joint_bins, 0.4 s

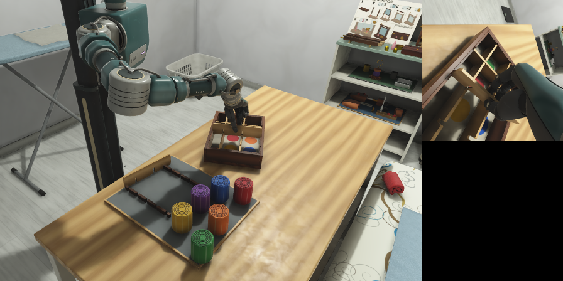R joints 87 48 -98 104 98 -50 -52, 516 -69 78, 27 -9 -96, -15 98 -14, 0, tips 16 41 124, 23 55 123, 3 54 120, -10 40 66, -21 39 59. Torso joints 636. Base. Camera 688 -1043 689, -21 80 -56, 96 28 4

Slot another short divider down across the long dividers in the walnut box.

124 127 127 127 125 131 127 0 128 128 128 128 128 128 128 128 128 128 128 128 128 128 128 128 128 128 128
